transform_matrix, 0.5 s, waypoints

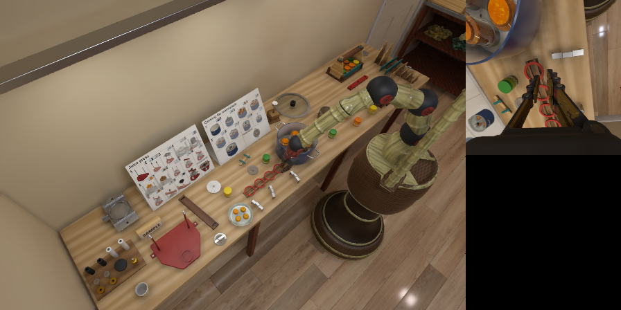R 433 433 80, 15 -6 -99, -94 31 -16, 17. Base. Camera 13 1244 1435, 41 -40 -82, -70 -72 0
matrix: -0.311 -0.938 0.150 0.433 -0.950 0.306 -0.056 0.433 0.007 -0.160 -0.987 0.080; gripper: 0.017
base: 0.000 0.000 0.000

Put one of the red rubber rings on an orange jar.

matrix: -0.312 -0.937 0.154 0.444 -0.950 0.308 -0.048 0.431 -0.003 -0.162 -0.987 0.028
